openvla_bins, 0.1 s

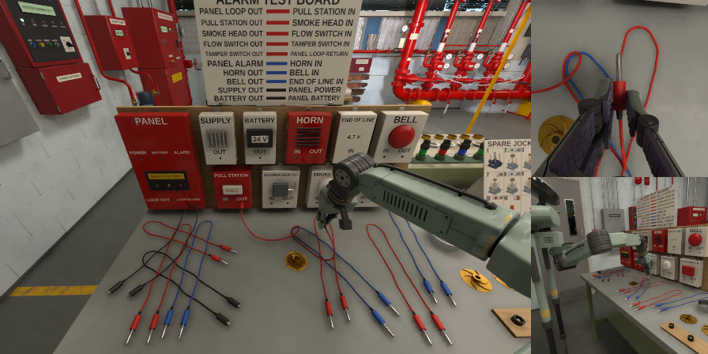R 184 134 676, -5 59 80, 99 -5 10, 13. Base. Camera 569, 0 -85 -53

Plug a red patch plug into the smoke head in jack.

130 125 142 128 131 130 0 128 128 128
